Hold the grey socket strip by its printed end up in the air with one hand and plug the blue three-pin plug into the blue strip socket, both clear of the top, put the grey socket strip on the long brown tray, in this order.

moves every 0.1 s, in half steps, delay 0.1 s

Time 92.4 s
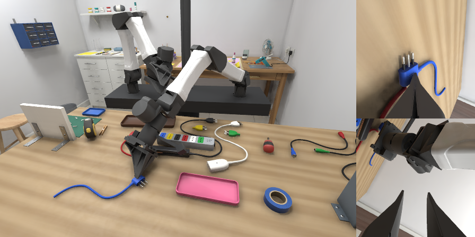C530 R481560409472510404543412478034 L468602342448561441474422443000

L623540564539476475500
L622540567539476475500
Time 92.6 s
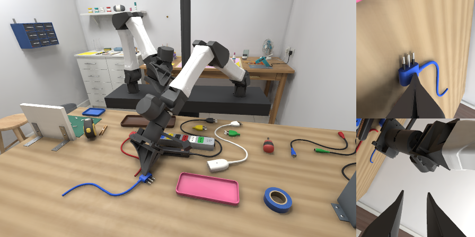C530 R481560409472510404543412478034 L474602345451565442474426438000

L622538567539476475500
L617536566539478475500
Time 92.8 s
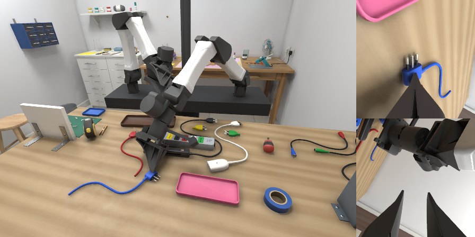C530 R481560409472510404543412478034 L479602348455570444474430434000

L614532562537478477500
L607522558534480479510
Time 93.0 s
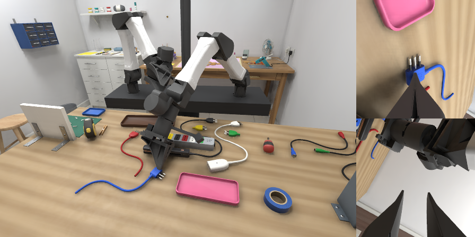C530 R481560409472510404543412478034 L484602350459573446475434429000

L587494547529482484508
L563466535523484492513
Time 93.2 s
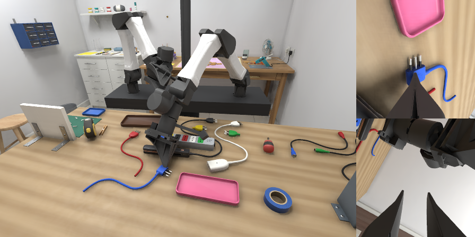C530 R481560409472510404543412478034 L489602353462577448475438426000

L538460525521482501500
L517460516519478509514
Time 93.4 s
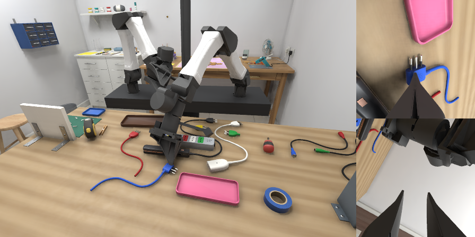C530 R481560409472510404543412478034 L494601355466581451476443422008

L506476513523468517500
L497484505525460522500
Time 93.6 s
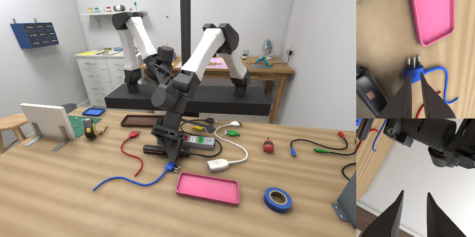C530 R481560409472510404543412478034 L495600357468582453478445419014

L491484496524452529500
L492494494525448531503
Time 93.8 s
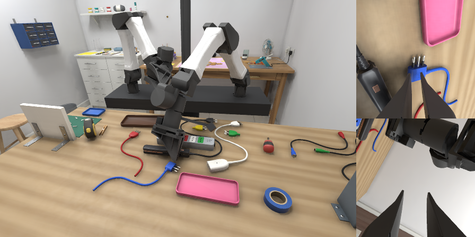C530 R481560409472510404543412478034 L495599357468583455485449416014

L496510499529446530500
L501526502533446529500
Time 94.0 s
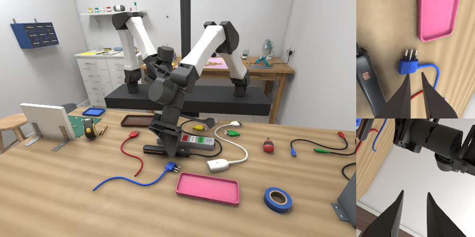C530 R481560409472510404543412478034 L493595356466582454497450413017

L502536506534444528500
L503536505534444528503
